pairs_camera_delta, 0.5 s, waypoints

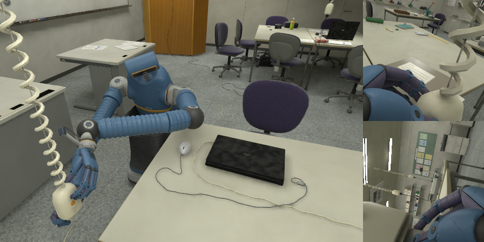R -392 325 845, 68 -24 -69, -50 54 -68, 12, tips 13 23 145, 16 63 143, 6 38 66, -9 36 58. L -382 232 803, -46 84 -30, -83 -28 49, 52, tips 19 -15 147, 25 -82 142, 7 -82 142, -11 -78 137. Camera 1525, 1 -86 -51

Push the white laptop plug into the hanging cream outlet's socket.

R: position x=-1 y=+3 z=+1 rotation rx=-0.8 ry=-0.2 rz=+0.0 grip=-12 thumb thumb_x=+4 thumb_y=+31 thumb_z=-3 index index_x=+3 index_y=-33 index_z=-15 middle middle_x=+0 middle_y=+0 middle_z=+1 ring ring_x=+0 ring_y=+0 ring_z=+0 | L: position x=+0 y=-3 z=-2 rotation rx=+1.0 ry=+0.1 rz=+1.1 grip=-15 thumb thumb_x=-1 thumb_y=-25 thumb_z=-1 index index_x=-3 index_y=+22 index_z=-4 middle middle_x=-1 middle_y=+14 middle_z=-3 ring ring_x=+0 ring_y=+6 ring_z=-1
